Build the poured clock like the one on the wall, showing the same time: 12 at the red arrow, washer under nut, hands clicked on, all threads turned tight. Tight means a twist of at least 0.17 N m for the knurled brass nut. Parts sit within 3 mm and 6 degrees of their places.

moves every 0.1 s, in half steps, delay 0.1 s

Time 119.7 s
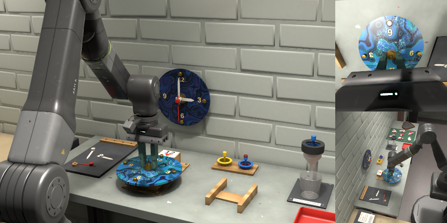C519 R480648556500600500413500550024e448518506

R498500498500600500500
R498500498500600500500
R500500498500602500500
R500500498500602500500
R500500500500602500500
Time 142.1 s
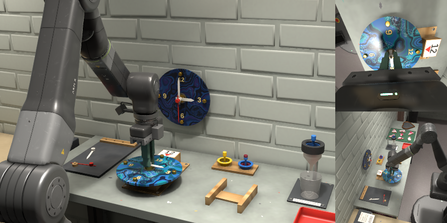C519 R479646556500600500545500589012e447517505

R500494498
hold
hold
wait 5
R500500498
R500502498
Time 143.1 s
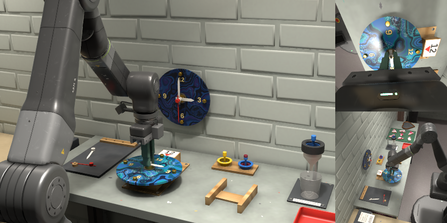C519 R479646556500600500545500589012e447517505

R500502498
hold
hold
R500500498500500500510
R500500498500500500508
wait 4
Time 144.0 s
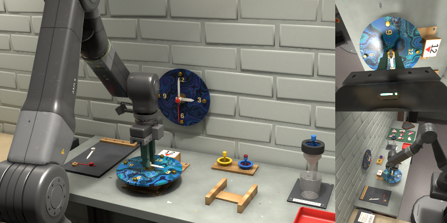C519 R479646556500600500545500589020e447517505

R500498498
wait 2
R500484498500500500508
R498470500502498500500
R486458513504486499500
R470454531507472496500
R451464556505456497500
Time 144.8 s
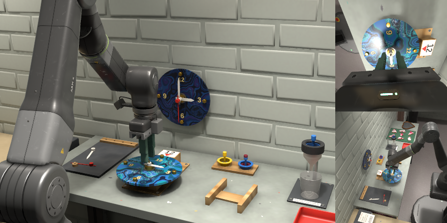C519 R478641557500600501541499591028e446515502

R434478574503440497500
R428490583502430498500
R427496581500426498500
R427500581500422498500
R427500581500420498500
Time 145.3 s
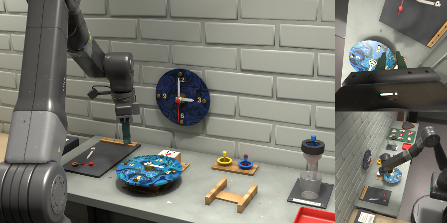C519 R461635577501600504485496599028e436517508

R427502581500422498500
R427506581500424498500
R429516579500428498500
R432526576500434500500
R441544566500444500500
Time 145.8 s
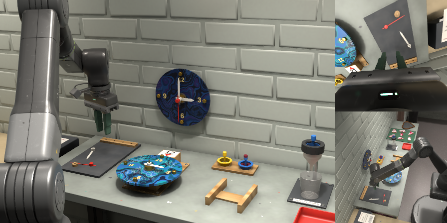C519 R441638601501600503422498562028e427529522

R454556553498454498500
R472552531496470499500
R490538512496484501500
R498520500
hold
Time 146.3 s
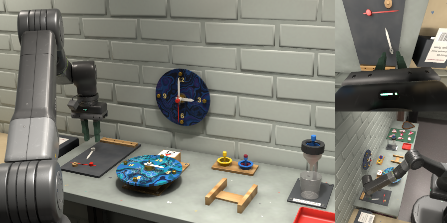C519 R430651613500600500404500529028e421544534

hold
R502498498
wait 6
R502496498
hold
hold
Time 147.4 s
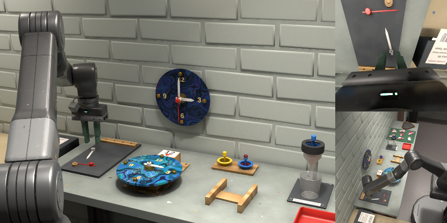C519 R430652613500600500404500529028e421545534

hold
R501510496
R501520496
R500524498
R500520500
R502516498
